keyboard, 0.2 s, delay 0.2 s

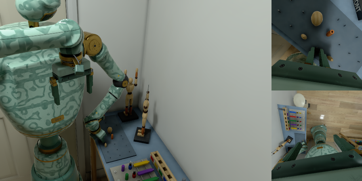R -176 435 671, 0 100 0, -74 1 -67, 110. L -139 1055 1122, 25 92 29, 77 -1 -64, 17. Base. Camera 1080, 4 51 86, 100 -7 0

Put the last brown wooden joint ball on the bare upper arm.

L> d1 r11 x16
